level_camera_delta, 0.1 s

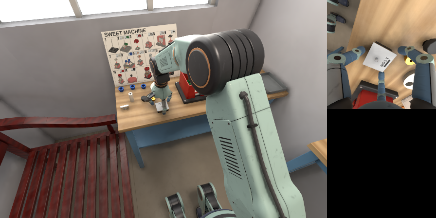R -10 597 496, 0 100 0, -26 0 97, 85, tips 0 -50 147, 43 25 146, -44 25 146. Base. Camera 619, 0 79 62, 100 0 0

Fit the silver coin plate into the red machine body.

R500500500500500500494t500505500i496497500m505498500 B500500500
